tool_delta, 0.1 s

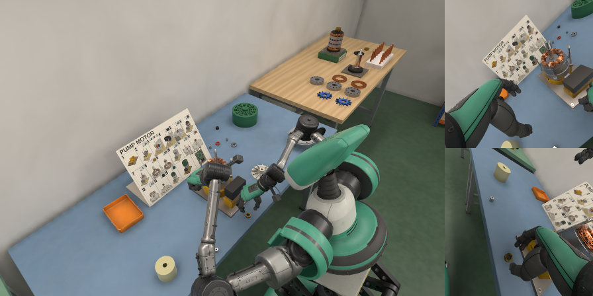R 85 999 729, 1 100 0, -100 1 -7, 36, tips 15 21 124, 23 72 125, 6 72 125, -10 40 66, -21 39 60. L -86 795 661, 1 100 0, 63 -1 -78, 75, tips 15 -2 124, 23 -92 125, 6 -91 125, -10 -41 66, -21 -39 59. Base. Camera 1056, -2 66 75, 100 3 0

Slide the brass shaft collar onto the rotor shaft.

R500498518500500500499t500501500m500501500r500499500l500500500 L500500500500500500501t500501500i500499500m500500500r500500499l500500500 B500500500
